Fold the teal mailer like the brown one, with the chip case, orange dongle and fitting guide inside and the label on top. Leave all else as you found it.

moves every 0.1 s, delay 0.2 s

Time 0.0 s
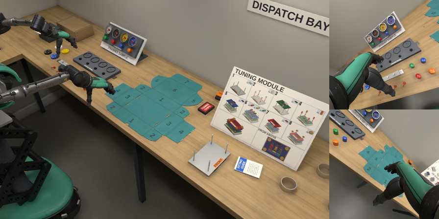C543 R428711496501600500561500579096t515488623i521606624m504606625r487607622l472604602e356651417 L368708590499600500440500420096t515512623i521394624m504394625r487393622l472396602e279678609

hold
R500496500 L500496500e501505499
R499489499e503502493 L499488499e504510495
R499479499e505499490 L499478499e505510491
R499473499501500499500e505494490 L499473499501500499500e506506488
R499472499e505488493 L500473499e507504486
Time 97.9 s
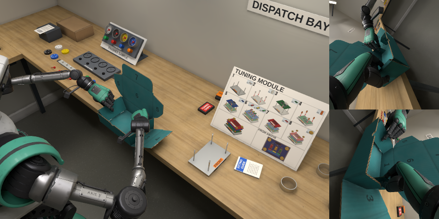C543 R478741481534586537449484585000t515543624i516554626m507545563r490543556l478542551e474703360 L434739508541591508429526566008t515470624i516437625m506457571r490459564l478461558e318698504

Lt502476491m500500497r500500497
Lt502476490i503515493m500500497r500500497l501499498
Lt503473488i504518491m500500497l501499498
Lt503472487i504520490m500500497r500499497l501499498
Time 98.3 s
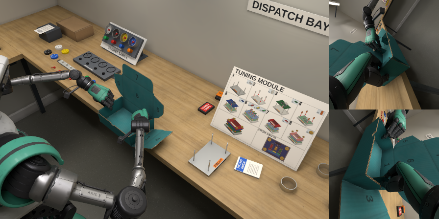C543 R479741481534586537450484585000t515543624i516554626m507545563r490543556l478542551e474703360 L434739508541591508429526565000t516464623i517445623m507456568r490459561l479460555e318698504

L501500498t502471486i503523488m500500497r500499497l500500498
Lt503471486l500500498
Rt511526488i507469483 L501501498t503477490i504519492m500499498r500499498l500500498
Rt510522490i506473486 L502504499t502481493i502515494l500499498
Rt508520492i505476488 L502507499t501483494i502513495r500499499
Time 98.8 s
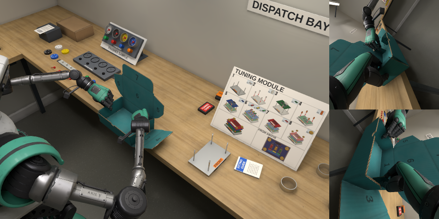C543 R479741481534586537450484585000t515543624i516554626m507545563r490543556l478542551e474703360 L434739508541591508429526565000t516463622i516444623m507456563r490458557l479459552e318698504

Rt507518493i504478490 L501511498t501485495i502511496
Rt507517494i504479491 L501513498500500501500t501486495i501509496
Rt507516494i504481492 L501516498t502488496i502508497
Ri503481492 L501518499t502489497i502509497
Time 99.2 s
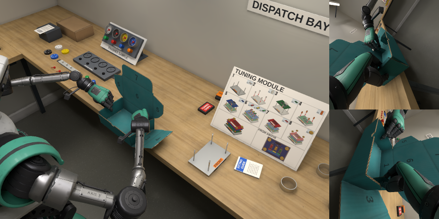C543 R479741481534586537450484585000t515542625i517554626m507545563r490543556l478542551e474703360 L434741508542590509429527565000t515463623i516444624m507455562r490457556l478458551e318699503

Rt506516494i503482492 L501518499t502490497
Rt506515495i503482493 Li501509497
Ri500481492
Ri494482491 Lt502491498i501508497
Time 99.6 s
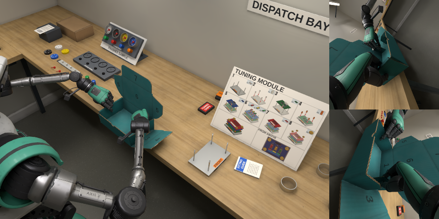C543 R479741481535586537450484585000t518540625i526553626m507545563r490543556l478542551e474703360 L434741508542590509429527565000t514463622i517444624m507454562r490457556l478458551e318699503

hold
Rt502508497i496491496
Rt504499500i509498500
Rt504498500i510499500
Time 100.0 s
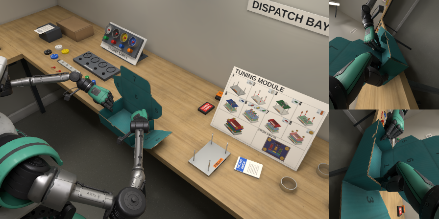C543 R478741481534586537450484585000t515540625i517553625m507545563r490543556l478542551e474703360 L434741508542590509429527565000t514464623i517444624m507454562r490457556l478458551e318700503

R502501502t503497501i507500500
Rt502498500i503501500
Rt501497500i502502500m500500501r500500501
Rt499493499i497509500m500499505r500499502l500499501
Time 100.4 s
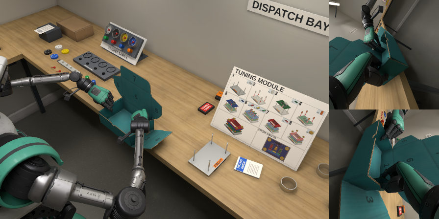C543 R478741481534586537450484585000t518536626i527554626m507545563r490543556l478542551e474703360 L434741508542590509429527565000t514464623i517444624m507454562r490457556l478458551e318700503

Rt497489499i493513500m500500506r500498506l501498505
Rt497490499i492514500m500500506r500499504l500498504
Ri493509499m500500506r500499507l501498506
Ri494504499m500499505
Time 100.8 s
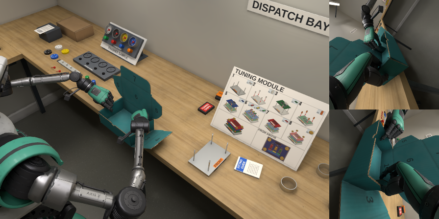C543 R478741481534586537449484585013t516527625i522566626m507544569r490541560l478540554e474703360 L434741508542590509429527565000t514464623i517444624m507454562r490457556l478458551e318700503

Rr500499505l501499504
Rt499500500i497500500r500500502
hold
R500496501m500500501
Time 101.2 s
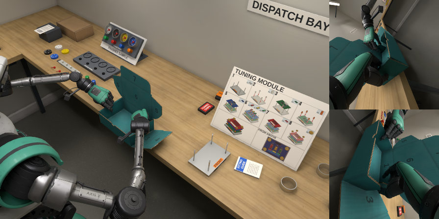C543 R478741481534586537450484585018t515524625i516569625m507543573r490540566l479539559e474703360 L434741508542590509429527565000t514464623i517444624m507454562r490457556l478458551e318700503

R499489499
R497479496 Li501507497
R496471492498499501500
R495472485494496503500
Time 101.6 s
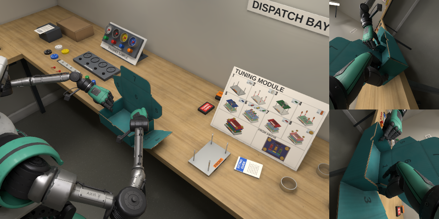C543 R477735479534586537449484585018t515524625i515570625m507543574r490540566l479539559e474701359 L434741508542590509429527565000t514464623i517444623m507454562r490457556l478458551e318700503

R496481475486491506500
R497492471483488508500
R499497475484489508500
R500500484488492506500
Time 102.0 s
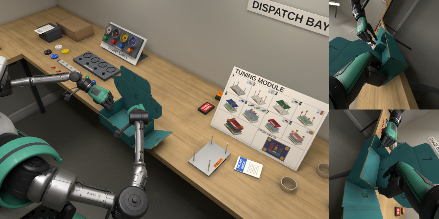C543 R474728469524594525441493580017t515524625i515570625m507543574r490540566l479539559e477695357 L434741508542590509429527565000t514464623i517444623m507454562r490457556l478458551e318700503

R501501493
hold
hold
hold
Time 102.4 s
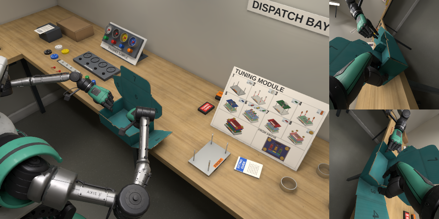C543 R474728465519596519437497578017t515524625i515570625m507543574r490540566l479539559e478694357 L434741508542590509429527565000t514464623i517444623m507454562r490457556l478458551e318700503

hold
hold
R502502502
R503502503
hold
R502501502
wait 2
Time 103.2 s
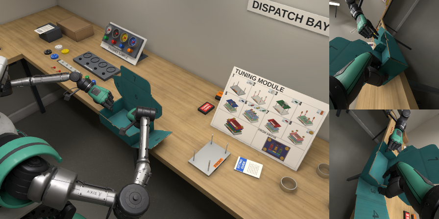C543 R474728466519596519437497578017t515524625i515570625m507543574r490540566l479539559e478694358 L434741508542590509429527565000t514464623i517444623m507454562r490457556l478458551e318700503

R500506501 Lt502489496i501509497
R499512501500501500500t500504500i500498500 Lt502488496i501510496
R499519501t500506500i500496500 L500518499
R500522502500501501500t500506500i500495500
R500521502t500505500i500495500
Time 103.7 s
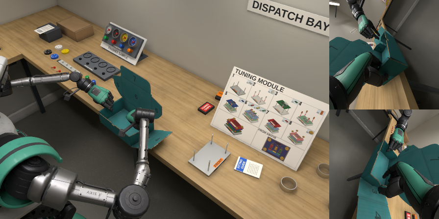C543 R473732465519596519438497578014t515527625i515568625m507543574r490540566l479539559e477695357 L434741508542590509429527565000t514463623i516444623m507454562r490457556l478458551e318700503

R501515502t500505500i500495500 L501518499
R502509501t500505500i500495500
R502505501t500505500i500495500
R502504502t500505500i501495500
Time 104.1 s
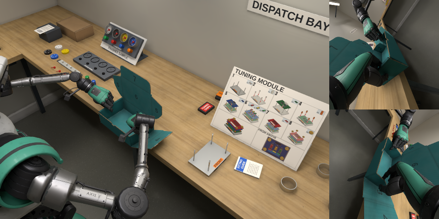C543 R473738465519596519438497578005t515533625i515562625m507543574r490540566l479539559e476697357 L434742508542590509429527565000t514463623i516444623m507454562r490457556l478458551e318700503

R502504502t500505500i501495500
R501504503499499500500t500505500i501495500 L500518499
R501504503499497499500t500505500i500495500
R501504504499495499500t500505500i500495500
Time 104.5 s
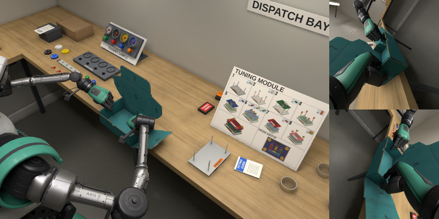C543 R473739466519597518437497578000t515539625i516556626m507543574r490540566l479539559e476698357 L434742508542590509429527565000t514463622i516444623m507454562r490457556l478458551e318700503

R501505505499493499500t500505498i500496498
R500505505499493499500t501511496i502490496m500500498r500500498l500501498
R499506505499494499500t502517493i503484493m500500497r500500497l501500497
R500505505499496499500t502517493i503483493
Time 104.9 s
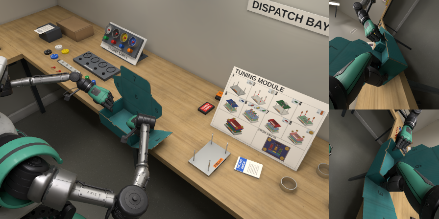C543 R472740467519596519431499573000t515541625i516555626m507543574r490540565l479539559e476698360 L434742508542590509429527565000t514463622i516444623m507454562r490457556l478458551e318700503

R500505504498497500500t502513495i502487495l501500499
Rt501504499i501496499m500500501r500500501l500500501
R501503502499500500500t500499500i500501500m500500502r500500502 L501518499
R502503501t500498500i500502500
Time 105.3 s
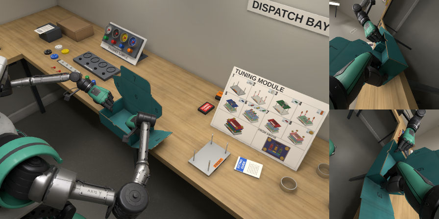C543 R472740468519596519428500569000t514541624i516554626m507543572r490540563l479539557e476699362 L434742508542590509429527565000t514463622i516444623m507454562r490457556l478458551e318700503

Rt501498500i500502500l500500501
Rt501497500i500503500
Rt500493500i499505500
Rt500489500i499510500r500500501l500500501
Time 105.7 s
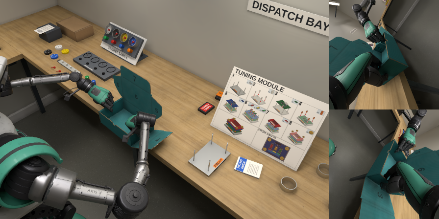C543 R472741468519596518428501570000t515539624i516557626m507543573r490540565l479539558e476699362 L434742508542590509429527565000t514463622i516444623m507454562r490457556l478458551e318700503

Rt500487500i499511500
Rm500500501
hold
hold
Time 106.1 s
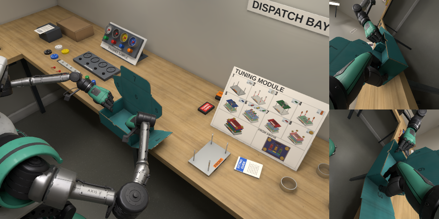C543 R472741468519596518428501570014t515526624i515568626m507543574r490540566l479539559e476699362 L434742508542590509429527565000t514463622i516444623m507454562r490457556l478458551e318700503

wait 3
R502500502
R502499501
R502496501
R503492501t500498500i500502500
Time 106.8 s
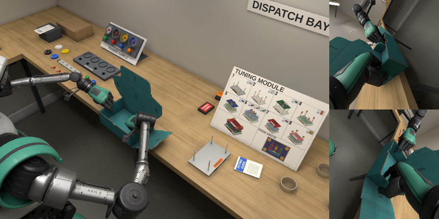C543 R472740468519596518428501570017t515524624i515569626m507543574r490540566l479539559e476698362 L434742508542590509429527565000t514463622i516444623m507454562r490457556l478458551e318700503

R502481502t500493500i500508500e504490501
R502471502
R501471502
R502478501
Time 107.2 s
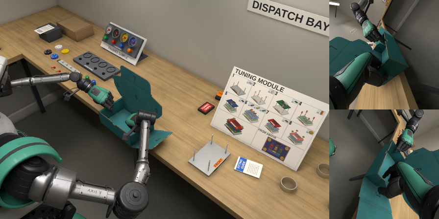C543 R472735468519596518428501570023t515521624i515573626m507543574r490540566l479539559e477695362 L434742508542590509429527565000t514463622i516444623m507454562r490457556l478458551e318700503

R502488501
hold
hold
hold
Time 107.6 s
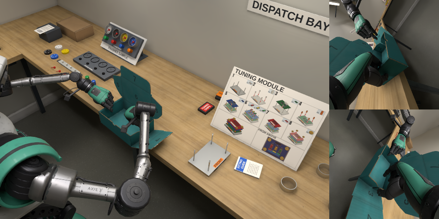C543 R472726467519596518428501570028t515517624i515577626m507543574r490540566l479539559e478693362 L434742508542590509429527565000t514463622i516444623m507454562r490457556l478458551e318700503

R504501502501506503500 L501517499
R506501502503515505500 L501515499
R508500502504525508500 L501513499
R510500501506530510500 L501511499
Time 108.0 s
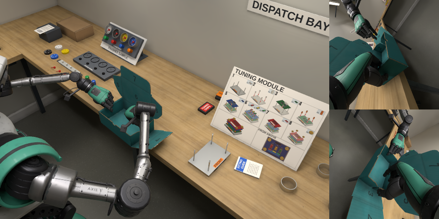C543 R473726467517597519438496579028t515517624i515577626m507543574r490540566l479539559e478694360 L434742508542590509429526565000t514463622i516444623m507454562r490457556l478458551e318700503

R514498497507529511500 L501510499
R518497491508521509500 L501509499
R527495478511502503500
R536494467513484496500
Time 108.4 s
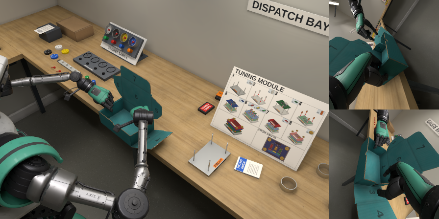C543 R477725466512597522468483593028t515517624i515577626m507543574r490540566l479539559e477693351 L434742508541591509429526565000t514463622i516444623m507454563r490457556l478458551e318699503

R544495461515474493500e491497467
R546498460516471494500e491506480
R547507460518473496500
R548517461520476499500
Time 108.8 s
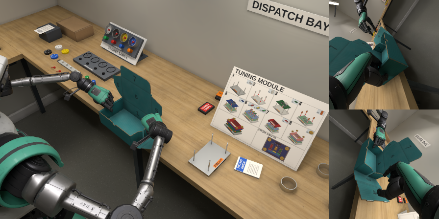C543 R494723450507588546438467572028t515517624i515577626m507543574r490540566l479539559e474692338 L434742508541591509429526565000t514463622i516444623m507454563r490457556l478458551e318699503

R538531470518487504500
R523541482514500508500
R510543492509508509500
R505535497506509508500
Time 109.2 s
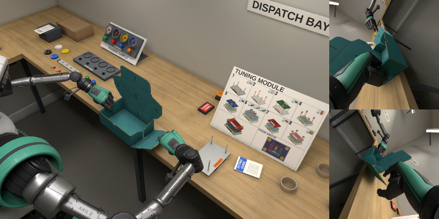C543 R506733440496577564431451554028t515517624i515577626m507543574r490540566l479539559e470700339 L434742508541591509429526565000t514463622i516444623m507454563r490457556l478458551e318699503

R502522500503507505500
R501510501
hold
hold
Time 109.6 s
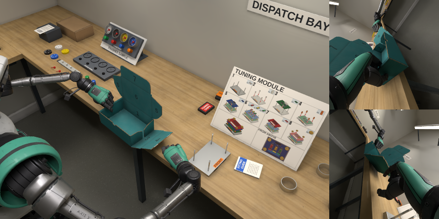C543 R507742439497572569441443557028t515517624i515577626m507543574r490540566l479539559e467706338 L434742508541591509429526565000t514463622i516444623m507454563r490457556l478458551e318699503

hold
hold
hold
R500500500
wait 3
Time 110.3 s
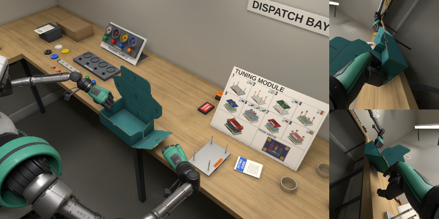C543 R507742439497573569441444558028t515517624i515577626m507543574r490540566l479539559e467706338 L434742508541591509429526565000t514463622i516444623m507454563r490457556l478458551e318699503

R497501504503499503500
R493502508505499506500e498506505
R488499512506499508500
R485494515505498509500
R484488516503497508500
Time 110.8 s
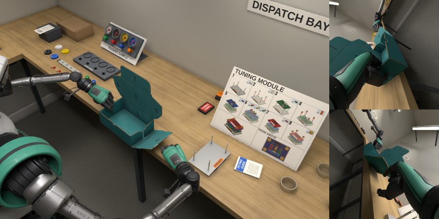C543 R504742441493569572443438554028t515517624i515577626m507543574r490540566l479539559e466708339 L434742508541591509429526565000t514463622i516444623m507454563r490457556l478458551e318699503

R485484516501497507500
R484484517501497506500
R482486519502498505500e496508507
R481488520503499504500e493511507
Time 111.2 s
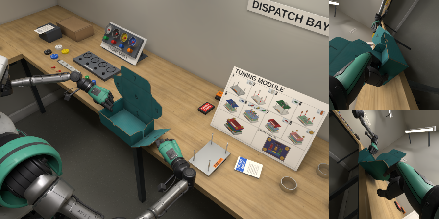C543 R498737447484565574448430550028t515517624i515577626m507543574r490540566l479539559e466709342 L434742508541591509429526565000t514463622i516444623m507454563r490457556l478458551e318699503

R480489521503500503500e494510505
R479492521503500503500e495508505
R479494522503500503500e496507505
R479497522503500503500
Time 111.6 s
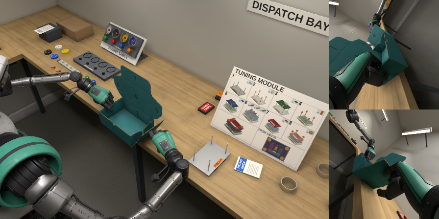C543 R489731455479561576451426546028t515517624i515577626m507543574r490540566l479539559e464713344 L434742508541591509429526565000t514463622i516444623m507454563r490457556l478458551e318699503

R478501522502500503500t500501500i499498499
R478505521502500502500
R480508520
R484509516497500497500i500501500
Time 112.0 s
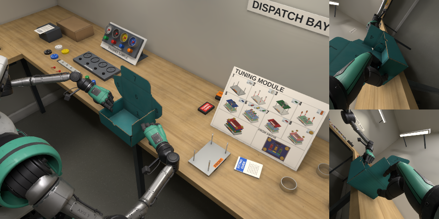C543 R480730464477558578454423544027t515518624i515575625m507543574r490540566l479539559e462717348 L434742508541591509429526565000t514463622i516444623m507454563r490457556l478458551e318699503

R488509513492500492500i501502501
R492508509488500488500
R495507506486500486500t500502500i501499501e517478497
R497506504486500485500t501506499i501495500m499500499e519476498
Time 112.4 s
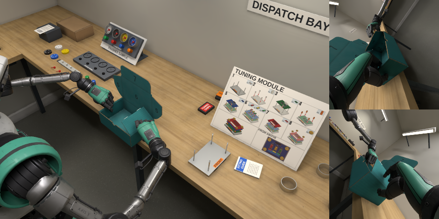C543 R474733469481563575450428548026t515518624i514575625m507543574r490540566l479539559e463716349 L434742508541591509429526565000t514463622i516444623m507454563r490457556l478458551e318699503

R497506504486500485500t501509499i501492499m500500497r500500498l500501498
R497508504485500485500t501506499m500500497r500500497
R497507504485500485500t500505499i501493499m500500497l501501498
R498507504485499485500t500504500
